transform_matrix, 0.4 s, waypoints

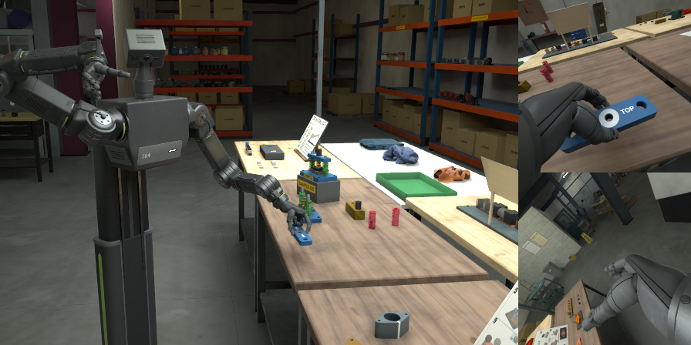R 381 -365 643, 96 14 -23, 6 -95 -30, 81, tips 13 -10 103, 18 89 104, 3 90 105, -11 90 102, -24 88 86. L 505 302 89, 37 -29 -88, -61 -79 0, 37, tips 11 -13 105, 20 -63 105, 5 -63 105, -8 -35 48, -18 -34 43. Base. Camera 1457 -1140 714, -60 76 -23, 78 62 0
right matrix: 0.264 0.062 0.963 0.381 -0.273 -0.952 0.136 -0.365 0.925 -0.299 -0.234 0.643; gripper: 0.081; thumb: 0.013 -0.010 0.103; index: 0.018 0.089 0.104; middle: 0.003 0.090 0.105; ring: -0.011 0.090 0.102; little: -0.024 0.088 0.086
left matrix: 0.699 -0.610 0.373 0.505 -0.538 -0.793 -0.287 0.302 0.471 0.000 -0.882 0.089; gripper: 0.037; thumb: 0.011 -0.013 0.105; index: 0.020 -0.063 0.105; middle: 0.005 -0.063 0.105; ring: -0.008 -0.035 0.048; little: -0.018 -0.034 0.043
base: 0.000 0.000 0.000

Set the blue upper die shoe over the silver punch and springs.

right matrix: 0.263 0.062 0.963 0.382 -0.273 -0.952 0.136 -0.366 0.925 -0.298 -0.233 0.642
left matrix: 0.629 -0.702 0.335 0.450 -0.620 -0.712 -0.328 0.287 0.469 -0.002 -0.883 0.184; gripper: 0.022; thumb: 0.018 -0.057 0.086; index: 0.018 -0.041 0.098; middle: 0.004 -0.041 0.096; ring: -0.009 -0.035 0.047; little: -0.018 -0.035 0.043
